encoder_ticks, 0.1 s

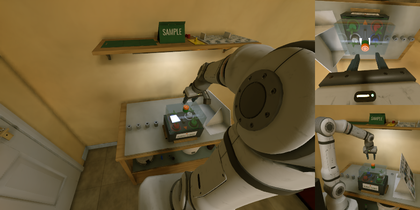R joints 17 -5 123 13 45 -37, 467 -90 341, 35 6 -94, -20 98 -1, 47. Torso joints 533. Base. Camera 5 142 750, 73 -7 -68, -10 -100 0
2246,1987,3442,2200,2562,1626,47,533,0,0,2048

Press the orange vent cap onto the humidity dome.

2251,1957,3463,2199,2574,1624,47,533,0,0,2048
